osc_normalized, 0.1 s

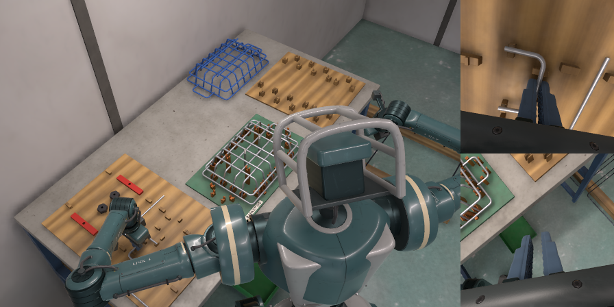R 457 -299 184, 48 13 -87, 25 -97 0, 14. L 286 475 27, 0 0 -100, 76 66 0, 5. Base. Camera -456 284 1290, 64 -10 -77, -19 -98 -3

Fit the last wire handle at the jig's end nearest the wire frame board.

[0.000, 0.000, 0.000, 0.000, 0.000, 0.000, 0.75, 0.000, 0.000, 0.053, 0.000, 0.000, 0.000, 1.00, 0.000, 0.000, 0.000]
